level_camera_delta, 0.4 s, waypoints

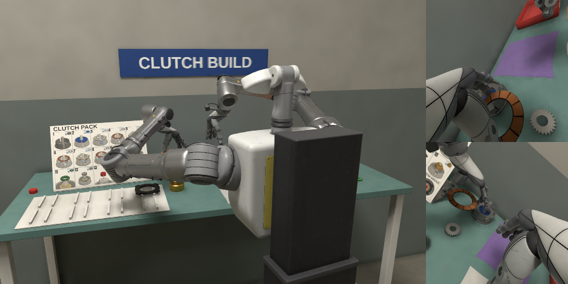R 2 352 1420, 0 100 0, -37 0 93, 104, tips 9 -10 133, 25 112 135, 7 113 135, -11 113 131. L -194 436 1517, 4 100 1, -52 2 -85, 104, tips 9 8 132, 27 -136 123, 8 -108 138, -15 -139 120. Base. Camera 564, 0 25 97, 100 0 0

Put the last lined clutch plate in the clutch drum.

R501500500500500500500 L533506637501500500495t502489502m500514500r500500500
